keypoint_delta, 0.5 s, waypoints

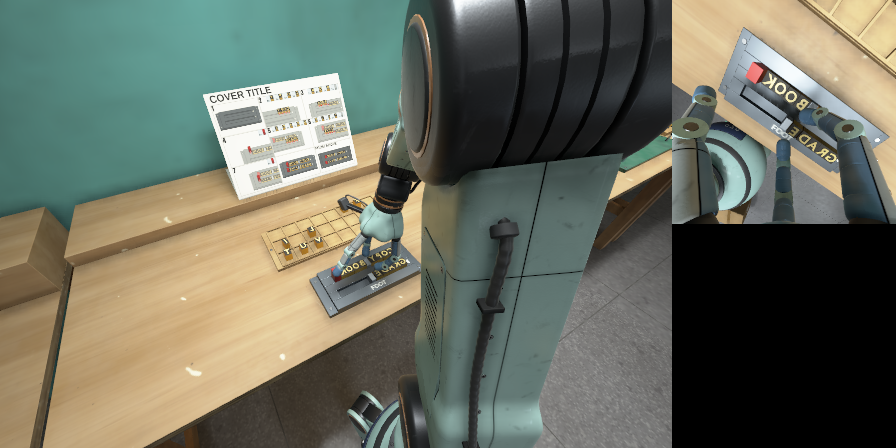R 76 499 404, -17 98 -12, 83 21 52, 77, tips 0 -87 145, 27 13 148, -20 11 146. Base. Camera 577, 0 69 72, 100 0 0

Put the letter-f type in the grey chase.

R500450610504501502496499498t500500500i495499498m499501500 B500500500
